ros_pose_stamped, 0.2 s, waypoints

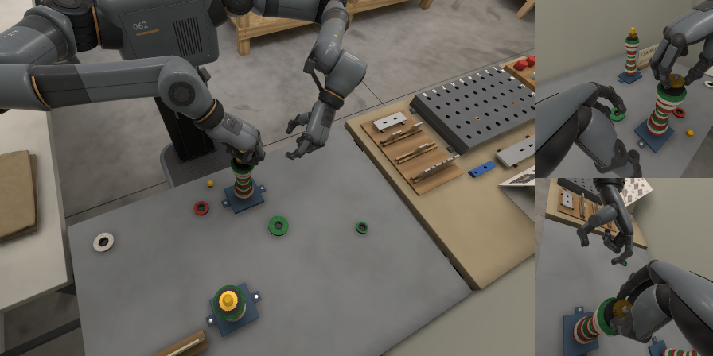R 533 37 1025, 0 0 -100, 63 77 0, 26, tips 17 26 123, 25 67 124, 6 69 124, -13 41 58. L 533 173 993, -29 -49 -82, -91 40 9, 39, tips 17 -8 116, 27 -84 117, 6 -43 75, -13 -40 66. Camera 873 -102 1555, -42 27 -87, 45 89 6
right_pose: {position: {x: 0.5329, y: 0.0367, z: 1.0247}, orientation: {x: 0.337, y: 0.941, z: -0.002, w: 0.002}}
right_gripper: {position: 0.0258}
right_thumb: {thumb_x: 0.0168, thumb_y: 0.0257, thumb_z: 0.1231}
right_index: {index_x: 0.0254, index_y: 0.0670, index_z: 0.1241}
right_middle: {middle_x: 0.0056, middle_y: 0.0689, middle_z: 0.1244}
right_ring: {ring_x: -0.0134, ring_y: 0.0411, ring_z: 0.0577}
left_pose: {position: {x: 0.5325, y: 0.1735, z: 0.9926}, orientation: {x: 0.532, y: -0.791, z: 0.129, w: 0.272}}
left_gripper: {position: 0.0387}
left_thumb: {thumb_x: 0.0172, thumb_y: -0.0084, thumb_z: 0.1159}
left_index: {index_x: 0.0272, index_y: -0.0838, index_z: 0.1167}
left_middle: {middle_x: 0.0056, middle_y: -0.0433, middle_z: 0.0746}
left_ring: {ring_x: -0.0131, ring_y: -0.0401, ring_z: 0.0664}

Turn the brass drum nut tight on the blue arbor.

right_pose: {position: {x: 0.5343, y: 0.0377, z: 1.0257}, orientation: {x: 0.533, y: 0.846, z: -0.002, w: 0.001}}
right_gripper: {position: 0.0108}
right_thumb: {thumb_x: 0.0172, thumb_y: 0.0364, thumb_z: 0.1207}
right_index: {index_x: 0.0254, index_y: 0.0625, index_z: 0.1231}
right_middle: {middle_x: 0.0056, middle_y: 0.0608, middle_z: 0.1224}
right_ring: {ring_x: -0.0134, ring_y: 0.0420, ring_z: 0.0569}
left_pose: {position: {x: 0.5328, y: 0.1732, z: 0.9923}, orientation: {x: 0.532, y: -0.791, z: 0.129, w: 0.272}}
left_gripper: {position: 0.0384}
left_thumb: {thumb_x: 0.0172, thumb_y: -0.0083, thumb_z: 0.1159}
left_index: {index_x: 0.0270, index_y: -0.0838, index_z: 0.1167}
left_middle: {middle_x: 0.0056, middle_y: -0.0434, middle_z: 0.0747}
left_ring: {ring_x: -0.0131, ring_y: -0.0401, ring_z: 0.0665}
